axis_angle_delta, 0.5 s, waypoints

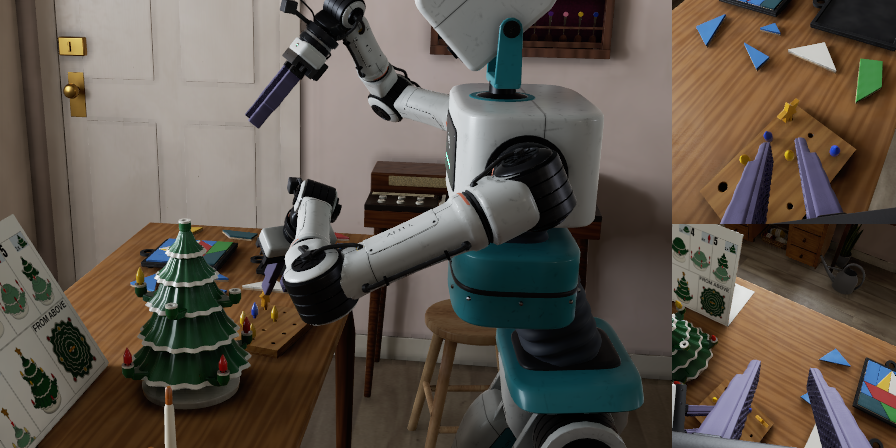R 493 -239 393, 62 16 -77, 25 -97 0, 52. L 445 -146 95, 33 -53 -78, -85 -52 0, 26. Base. Camera 244 1419 689, 6 -96 -29, -100 -6 1

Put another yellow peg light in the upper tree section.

right position: 0.0 0.0 0.0
left position: 0.6 -1.6 -4.6; rotation: -0.70 0.68 -0.21 0.5
base: 0.0 0.0 0.0
